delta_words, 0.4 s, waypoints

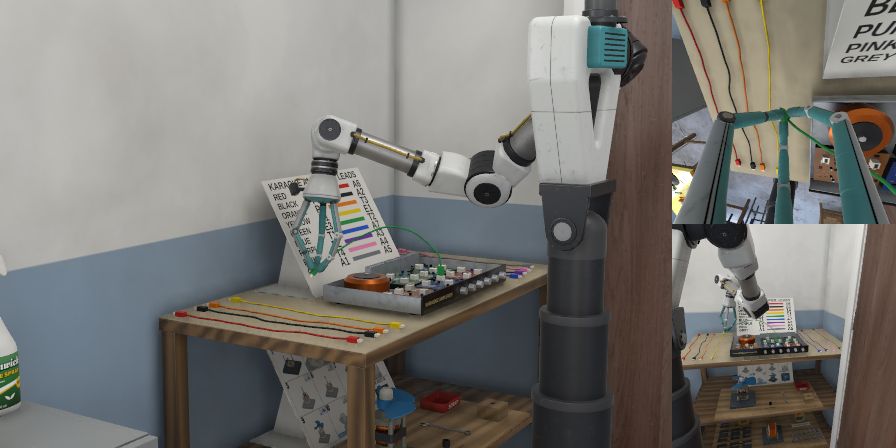R -46 412 2138, -9 98 -19, 91 16 37, 8, tips 0 -7 197, 10 6 199, -11 6 199. Base. Camera 1345, 0 15 99, 100 0 0

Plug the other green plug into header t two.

R right 107 up 32 tipaway 1 ccw 27 tipleft 8 close 8t500501500i480498493m520496492 B500500500
